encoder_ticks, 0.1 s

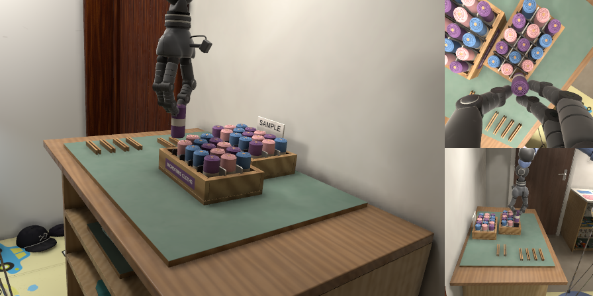R joints 114 20 -120 119 -63 10 -41, 631 -31 179, 1 -4 -100, -69 -73 2, 16, tips 0 -23 176, 15 26 178, -15 5 176. Torso joints 717. Base. Camera 479 -918 339, 29 92 -28, 96 -28 8
3350,2271,684,3399,1327,2162,1579,16,0,-23,176,15,26,178,-15,5,176,717,0,0,2048

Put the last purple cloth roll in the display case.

3333,2266,677,3395,1331,2143,1578,1,0,-16,174,15,15,175,-15,4,175,717,0,0,2048
